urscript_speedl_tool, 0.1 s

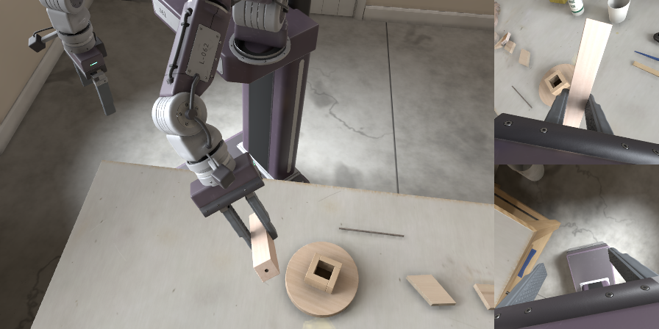R -349 756 790, 0 100 0, -60 0 80, 110. L 24 713 392, 48 80 -35, -87 39 -31, 29. Camera 861, 0 79 61, 100 0 0

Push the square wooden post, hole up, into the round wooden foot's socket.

speedl(in_tool([0.000, 0.000, 0.000, 0.00, 0.00, 0.00]), a=5) # right
rq_move(0) # right
speedl(in_tool([0.068, -0.102, 0.051, 0.35, 0.34, -0.52]), a=5) # left
rq_move(255) # left
